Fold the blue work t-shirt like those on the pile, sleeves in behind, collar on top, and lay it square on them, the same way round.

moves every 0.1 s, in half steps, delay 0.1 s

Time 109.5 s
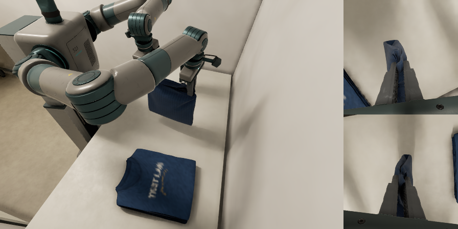C550 R530621387511598518451521416010e463560314 L483621415510598518549479585012e489552486

L496498502500502500500
L498498502
hold
hold
hold
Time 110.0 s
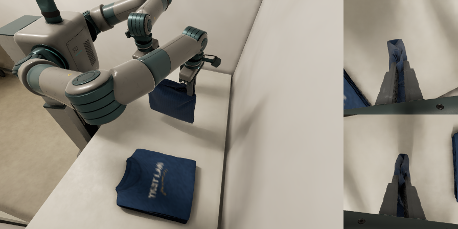C550 R529621387511598518450521416010e462560314 L483621415510598518549479585012e489552486

hold
hold
hold
hold
B500501494
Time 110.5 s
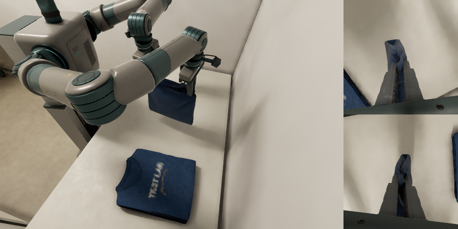C550 R529621387511598518450521416010e462560314 L483621414510598518549479585012e489552486

B500504482
B501508467
B501511453
R498496502 B501514442
B501516434
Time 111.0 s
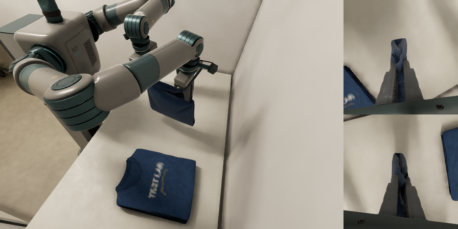C550 R525621376512598517443521421010e452560309 L482621407512598517557479580012e494552478

B502517428
B502516427
B501516430
B501515435
B501513443
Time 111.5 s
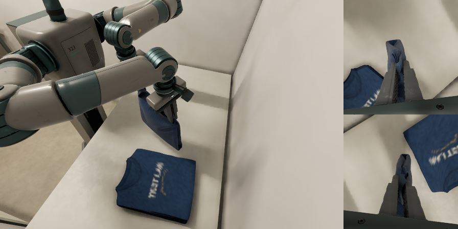C550 R506621346516598514425521438010e418560300 L472621387516598514575479563012e502552452

B501510455
L500498504 B501507470
B500503485
hold
hold
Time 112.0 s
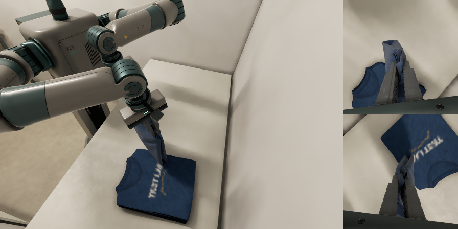C550 R492621331518598511416521449010e399560299 L465621377518598511583479551012e504552437

hold
hold
hold
hold
hold
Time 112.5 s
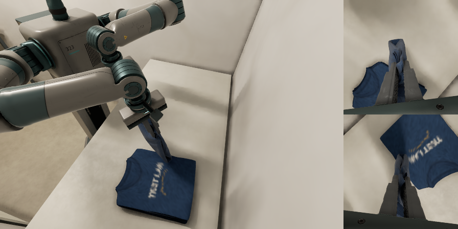C550 R492621331518598511416521449010e399560299 L465621377517598511583479551012e504552437

hold
hold
hold
hold
hold
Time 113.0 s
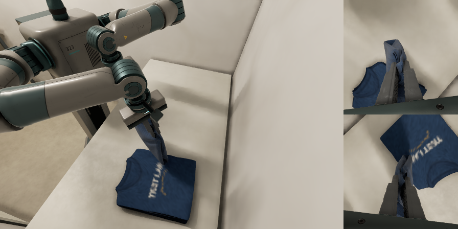C550 R492621331518598511416521449010e399560299 L465621377517598511583479551012e504552437

hold
hold
hold
hold
hold
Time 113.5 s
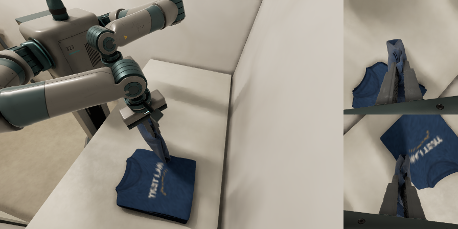C550 R492621331518598511416521449010e399560299 L465621377517598511583479551012e504552437

hold
hold
R499498503 L501498502
R503498493500504500500 L509498496502504499500
R510496482501508497500 L521496489501508497500
R515496471502512496500 L531496482502512496500
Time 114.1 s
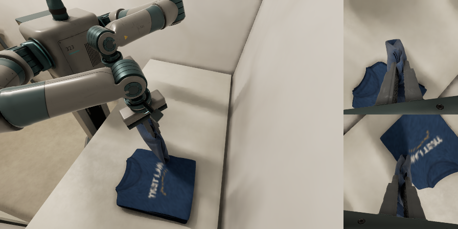C550 R492621331518598511416521450010e399560299 L465621377518598511584479551012e504552437

R518494462502516496500 L541496476502514496500
R521494455501518494500 L548496471502518496500
R525494450501520494500 L555496467501520494500
R527494447502520492500 L560494464502520492500
R528494444502522492500 L565494460502522492500
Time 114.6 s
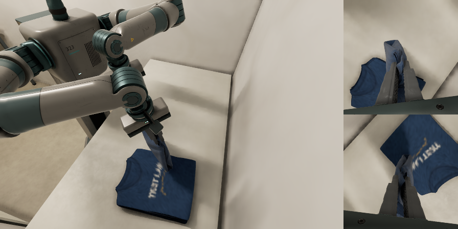C550 R496621322522597511412524459010e398561298 L474621371521597511588476542012e504554436

R530494440502524492500 L570494457502524492500
R532496439502526492500 L575496454502526492500
R536496438502526492500 L581496452501526490500e493506485
R539496439502526492500 L584496450502526489500
R539496439501526490500 L586496449500526488500
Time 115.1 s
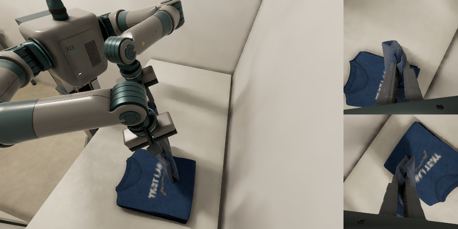C550 R503620309529595508408530474010e399563298 L489620361527596509592471526011e503556434

R539496439501526490500 L588496448500526488500
R540496441500528488500 L591496449500528488500
R541496442501528490500 L591496449500528488500
R542498444498528489500 L592498448500528488500e488514477
R542498444498530489500 L594498446500530488500e486514475
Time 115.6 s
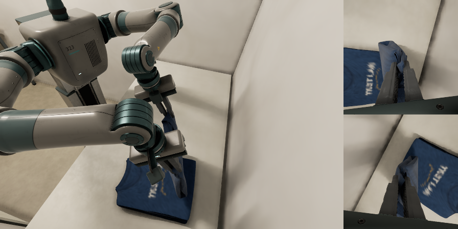C550 R512620296536593504407536492010e402565299 L507620349535594504593465509011e501558430

R542500447498530489500 L596498445499530487500
R541498450498528489500 L593498445497530488500
R539500453498526489500 L589502450497526488500
R538502459498524489500 L582502454498524489500
R536504467499520491500 L573504462498520489500
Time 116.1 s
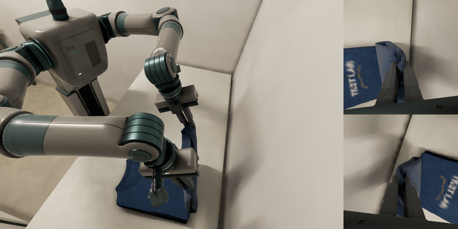C550 R521621284542591495410542510010e408567302 L527621337541591496590459490011e499562425

R535504473497516492500 L560502468496516491500
R531502482498510494500 L548504478497510492500
R528502489498506494500 L539504487498506494500
R524508494500504496500 L531508492498504494500
R521514496 L523512495
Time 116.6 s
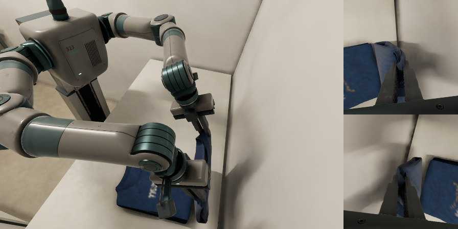C550 R528622278546588490414547518010e414569305 L540622330545589491587454482011e497566421

R518516498498502497500 L518516498
R514516500 L514518500
R511514502 L509516503
R507512503 L507512503
L503506505
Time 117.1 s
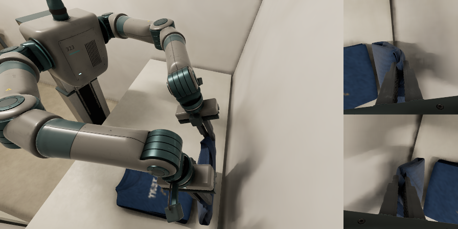C550 R532626277547587489414548518010e418572307 L544626329547588491586452482011e496569420

R499502503 L500502504499500498500e493502493
hold
hold
hold
hold
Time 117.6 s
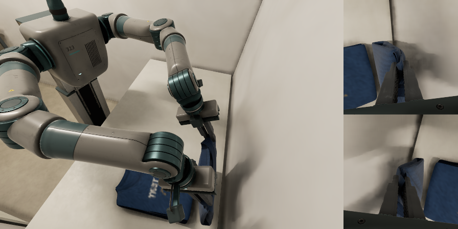C550 R533627276547587489415549518010e418573307 L545627329547588490586452482011e496569420

hold
hold
R496496505
hold
hold
hold
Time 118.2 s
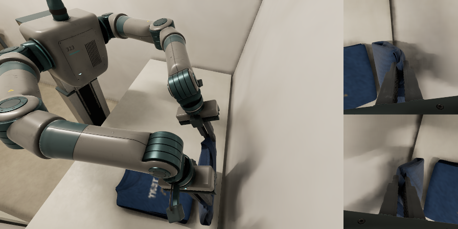C550 R533627276547587489415549518010e418573307 L545627329547588490586452482011e496569420

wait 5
R490502507 L490502507
R481506507 L482506509
R472510508501500502500 L473512510500502500500
R467514512e480502484 L469514511501502502500
R463518512502500503500e476498485 L463518512502502503500
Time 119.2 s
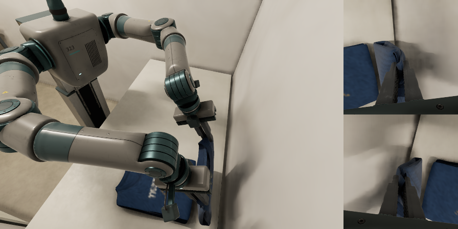C550 R530629277547588489414548518010e415573305 L542629329547588490586452482011e497569421

R458522513502502503500e474502481 L459522514
R455526512502502503500 L455526515502500503500
R452528514502502503500 L452530514500500504500
R449534514502500503500 L449536514502500506500
R448538515502500506500 L449540514
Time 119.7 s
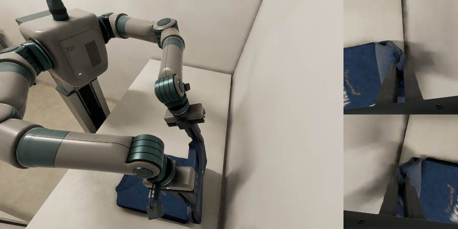C550 R521635279545589490413546519010e407573300 L533634331545589491587454482011e500570423

R445544514502500506500 L448544515502502506500
R445548514502502506500 L446548516
R442552516502500506500 L443552518502502506500
R442552516502500506500 L442554516502500506500
R440554517 L439554516502500506500e499526491
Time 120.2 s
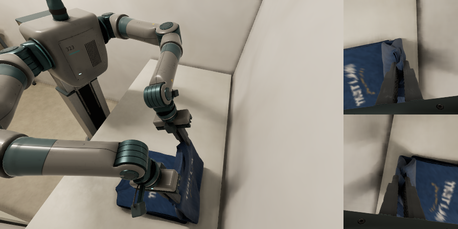C550 R510645282541591491411542519010e398575295 L522645334542591491589458481011e502574425

R437554517503502505500 L437556517502500506500e498524494
R436556515503502505500 L437554517502502506500
R435556518502502506500 L435556518502502506500
R437556517502500506500 L437556517502500506500
R437556517502500506500 L437558517502500506500
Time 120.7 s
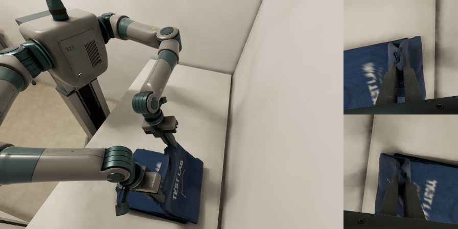C550 R497657284538592491410539520010e388579291 L509657337538592492590461481011e502579424

R439556516502500506500e469518489 L439556516
R439556516502500506500 L440556515502502506500
R442552516502500506500 L442554516502502506500
R443552515 L443552515502502506500
R448550515502502506500 L446550516502500506500
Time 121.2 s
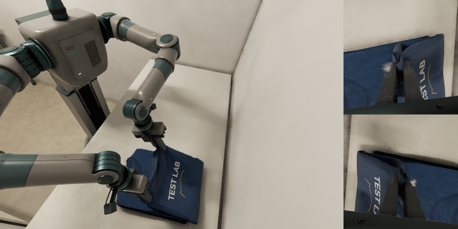C550 R485669287535594492409535519010e380583288 L496669340534594493592465480011e502586423

R448548515502502506500 L449548514502500506500
R452544514502500506500 L451546513502500506500
R454540513502500506500 L454542513502502506500e489528486
R458538513502500506500e486514497 L457538514
R460534512502502506500e492510498 L460534512500502504500
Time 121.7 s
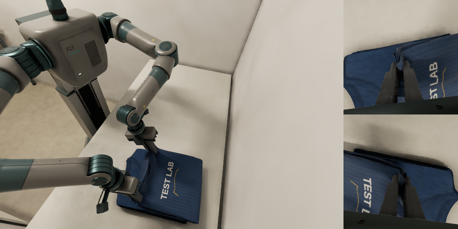C550 R474679290531595493407532520010e373587286 L486680342530595494593469480011e500593421

R463528509 L463528509500500504500
R465526508502502506500 L466526510502500506500
R469522508 L470522510
R475518509500500504500 L475518509500500504500
L484512508
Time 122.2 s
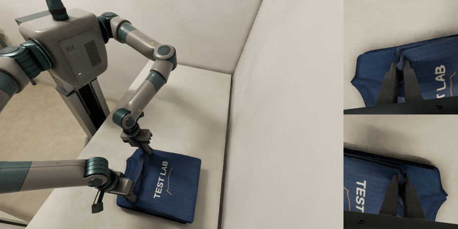C550 R467686291528596494406528521010e370589286 L479686343528596495594472480011e499596419

L492504505
hold
R497498502
hold
hold
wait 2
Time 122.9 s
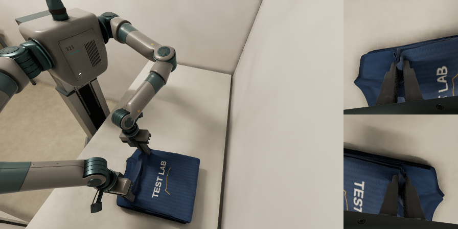C550 R466687291527596494406528520010e369589286 L478687344527596495594473480011e498598419

R495500503 L495500503
R491502504 L491502504
R486504504500500504500 L486504504502502503500
R482506505 L483506506
R480508506502500506500 L480508506502500506500
R478510507502502506500 L478510507502500506500
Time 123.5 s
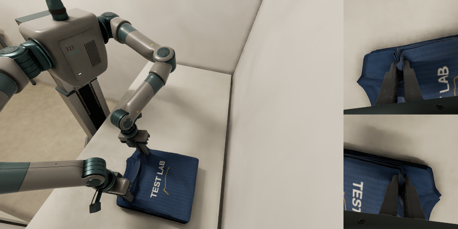C550 R464688292526596494406527520010e368590286 L476688344526596495594474480011e498598419

R478510507503502508500 L478510507500500507500
R478512507503502508500 L478512507501500509500
R482512505501500509500 L482512505
R483510504 L484510505503500508500
R488508503
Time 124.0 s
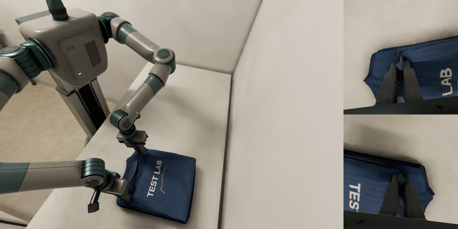C550 R460690292523597495405523521010e367590285 L472690345522597496595477480011e498601419

hold
hold
hold
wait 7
R489504502503502512500 L491504504502500511500
R488502503505500518510 L489502505504500517510
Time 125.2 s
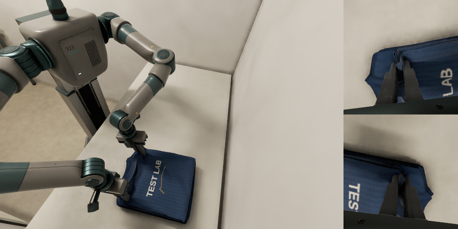C550 R460690293522597495405523520010e367590285 L472690345521598496596478480011e497601419

R486500504505500523500 L487500506504500521509
R486500504504500521516 L492496505503500519509
R491492504504500517500 L489494505502500518500
R490492507501500513510 L487494506501500513519
R487494506502500511500 L489494505502500511500
